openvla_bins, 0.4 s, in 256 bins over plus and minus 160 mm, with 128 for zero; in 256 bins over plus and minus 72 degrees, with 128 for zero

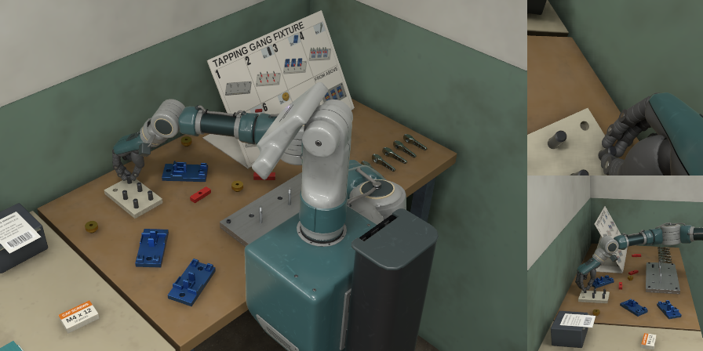R -339 -1 1801, -7 77 64, -96 -24 18, 3, tips 15 39 123, 23 58 125, 6 56 125, -9 40 63, -21 39 57. Base. Camera 1159, 0 -78 -62

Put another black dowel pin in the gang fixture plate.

130 113 116 128 127 127 0 128 124 129 128 128 128 128 130 128 127 128 124 128 129 125 128 128 128
